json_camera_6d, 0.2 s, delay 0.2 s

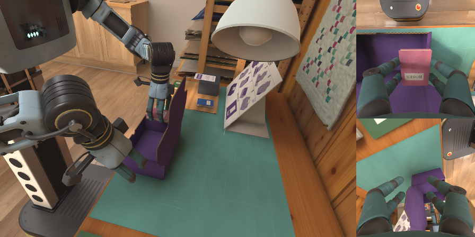R -120 108 460, 15 57 81, -83 -37 41, 45, tips 18 -31 131, 19 31 131, -19 31 131, -19 -31 131. L -68 -20 732, -7 80 60, 26 -57 78, 52, tips 18 34 131, 19 -35 131, -19 -35 131, -19 34 131. Base. Camera 1246, 7 -80 -59
{"right": {"position": [-0.120, 0.108, 0.460], "rotation": [-0.536, 0.732, -0.421, -0.831, -0.370, 0.415], "gripper": 0.045, "thumb": [0.018, -0.031, 0.131], "index": [0.019, 0.031, 0.131], "middle": [-0.019, 0.031, 0.131], "ring": [-0.019, -0.031, 0.131]}, "left": {"position": [-0.068, -0.020, 0.732], "rotation": [-0.964, -0.209, 0.163, 0.256, -0.568, 0.782], "gripper": 0.052, "thumb": [0.018, 0.034, 0.131], "index": [0.019, -0.035, 0.131], "middle": [-0.019, -0.035, 0.131], "ring": [-0.019, 0.034, 0.131]}, "base": [0.000, 0.000, 0.000]}

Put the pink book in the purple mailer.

{"right": {"position": [-0.120, 0.108, 0.460], "rotation": [-0.536, 0.733, -0.420, -0.831, -0.371, 0.414], "gripper": 0.045, "thumb": [0.018, -0.031, 0.131], "index": [0.019, 0.031, 0.131], "middle": [-0.019, 0.031, 0.131], "ring": [-0.019, -0.032, 0.131]}, "left": {"position": [-0.085, 0.054, 0.701], "rotation": [-0.966, -0.199, 0.164, 0.250, -0.561, 0.789], "gripper": 0.037, "thumb": [0.018, 0.020, 0.128], "index": [0.019, -0.014, 0.127], "middle": [-0.019, -0.014, 0.127], "ring": [-0.019, 0.014, 0.127]}, "base": [0.000, 0.000, 0.000]}
